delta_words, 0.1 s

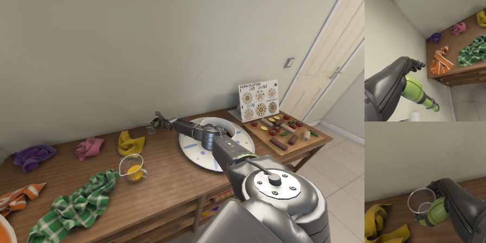R -220 556 670, -79 62 0, 0 0 100, 62, tips 16 10 125, 21 87 125, 4 86 125, -13 80 121, -27 82 109. L -509 145 -162, 0 100 0, 64 0 -77, 96, tips 15 12 123, 21 -106 124, 4 -106 125, -13 -107 122, -28 -104 102. Base. Head -40 37. Camera 613, 0 61 80, 100 0 0

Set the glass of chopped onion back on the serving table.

R down 8 tipaway 0 close 15t501524497i500487499m500493499r500498500l500500500 L right 0 B500500500
